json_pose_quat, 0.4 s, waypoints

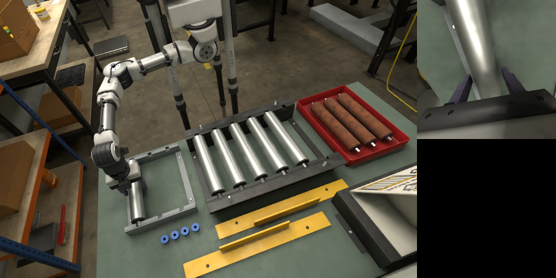R 640 -422 40, 0 0 -100, -1 100 0, 64. Base. Camera 1137 -170 768, -65 8 -76, 28 95 -15
{"arm": {"position": [0.640, -0.422, 0.040], "rotation": [0.000, 0.005, -1.000, -0.002], "gripper": 0.064}, "base": [0.000, 0.000, 0.000]}

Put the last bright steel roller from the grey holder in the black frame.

{"arm": {"position": [0.640, -0.422, 0.034], "rotation": [0.001, 0.006, -1.000, -0.003], "gripper": 0.030}}
